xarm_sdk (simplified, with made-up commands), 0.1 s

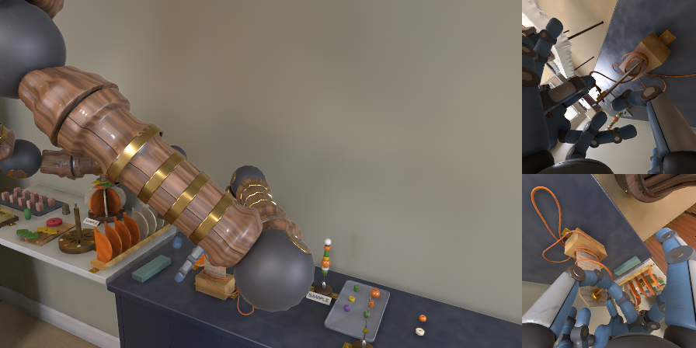R 554 -180 150, 9 52 -85, -12 85 51, 0, tips 0 -6 164, 115 0 177, 0 8 165, -116 0 177. L 614 -179 163, -19 -76 -62, -5 64 -77, 17, tips 0 19 163, 146 0 157, 0 -18 162, -146 0 158. Base. Camera -229 -818 746, 80 49 -35, 53 -85 3
right.set_servo_cartesian([554.4, -179.7, 150.1, 149.1, 8.1, -176.7])
right.set_gripper_position(0)
right.move_thumb(0.0, -5.7, 164.4)
right.move_index(115.4, 0.0, 176.9)
right.move_middle(0.0, 8.0, 164.6)
right.move_ring(-115.6, -0.5, 176.7)
left.set_servo_cartesian([614.4, -178.8, 163.0, -129.1, -9.3, 173.6])
left.set_gripper_position(76)
left.move_thumb(0.0, 18.7, 163.0)
left.move_index(146.4, 0.0, 157.0)
left.move_middle(0.3, -18.2, 162.4)
left.move_ring(-145.8, 0.0, 157.6)
base.move(0.0, 0.0, 0.0)

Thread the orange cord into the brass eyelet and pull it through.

right.set_servo_cartesian([562.8, -179.6, 152.4, 149.6, 8.6, -178.2])
right.move_thumb(0.0, 13.2, 146.4)
right.move_index(116.0, 0.0, 177.2)
right.move_middle(0.0, -19.9, 138.7)
right.move_ring(-116.0, 0.0, 177.3)
left.set_servo_cartesian([612.1, -183.4, 159.6, -129.2, -9.3, 173.6])
left.move_thumb(0.0, 18.7, 163.1)
left.move_index(146.2, 0.0, 156.8)
left.move_middle(-0.3, -18.9, 163.0)
left.move_ring(-146.7, 0.0, 157.4)
base.move(0.1, -0.1, 0.0)
